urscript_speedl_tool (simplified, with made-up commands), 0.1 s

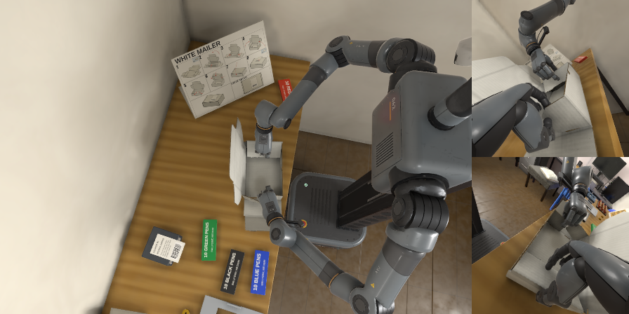R 116 1241 475, 3 98 22, -11 22 -97, 27, tips 18 14 124, 26 69 124, 6 44 70, -13 41 63. L 118 1272 274, -14 91 40, 28 42 -86, 0, tips 15 -39 106, 24 -53 108, 6 -45 63, -14 -43 56. Base. Camera 1309, -1 94 33, 100 1 0

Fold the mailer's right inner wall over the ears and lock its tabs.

right: speedl(in_tool([0.000, 0.007, 0.000, 0.00, 0.00, 0.00]), a=5)
right: rq_move(223)
right: set_thumb([0.006, 0.011, -0.004])
right: set_index([0.000, -0.010, -0.007])
right: set_middle([0.000, 0.000, -0.011])
right: set_ring([0.000, 0.000, 0.000])
left: speedl(in_tool([-0.001, 0.004, -0.005, 0.00, 0.00, 0.00]), a=5)
left: rq_move(255)
left: set_thumb([0.000, 0.000, 0.000])
left: set_index([0.000, 0.000, 0.000])
left: set_middle([0.000, 0.000, 0.000])
left: set_ring([0.000, 0.000, 0.000])
set_base([0.000, 0.000, 0.00])
